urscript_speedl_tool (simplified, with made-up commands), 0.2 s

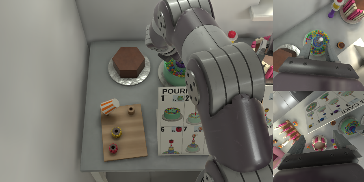R 342 697 445, 0 100 0, -95 0 32, 94. L 116 854 612, 36 86 36, 70 0 -71, 49. Base. Camera 1004, -3 87 48, 100 3 0

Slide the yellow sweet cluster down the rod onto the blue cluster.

right: speedl(in_tool([0.000, 0.000, 0.000, 0.00, 0.00, 0.00]), a=5)
right: rq_move(0)
left: speedl(in_tool([-0.030, 0.002, -0.179, 0.00, 0.00, -0.01]), a=5)
left: rq_move(123)
set_base([0.000, 0.000, 0.00])
